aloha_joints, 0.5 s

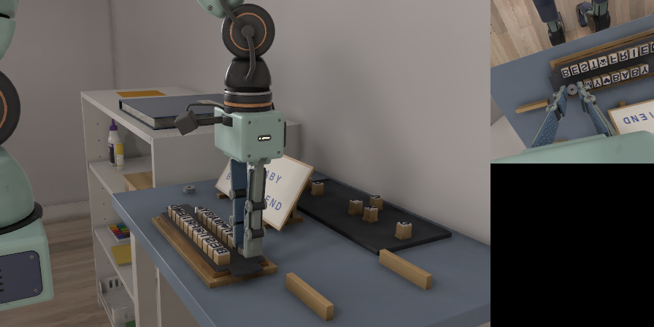R joints -12 14 -31 131 12 37 154, 360 -99 47, 0 0 -100, 3 100 0, 24. Torso joints 269. Base. Camera 59 -674 333, 44 86 -26, 89 -46 0
[-0.212, 0.246, -0.547, 2.294, 0.208, 0.647, 2.681, 0.17, 0.269, 0.000, 0.000, 0.000]

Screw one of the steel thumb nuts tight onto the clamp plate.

[-0.211, 0.248, -0.546, 2.295, 0.210, 0.644, 2.679, 0.28, 0.269, 0.000, 0.000, 0.000]
